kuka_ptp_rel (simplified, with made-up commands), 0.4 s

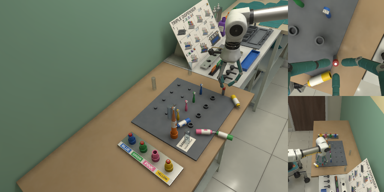R joints 79 102 -87 100 -90 81 -56, 336 -568 930, 0 -1 -100, -57 -82 1, 26, tips 0 -20 199, 17 9 199, -17 10 199. Torso joints 379. Base. Camera 452 269 1610, 25 -70 -67, -96 -24 -11

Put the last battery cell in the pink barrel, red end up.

PTP_REL {A1 -1.50, A2 -0.36, A3 -1.83, A4 -0.47, A5 0.18, A6 -3.64, A7 0.04}
GRIP(25.5)
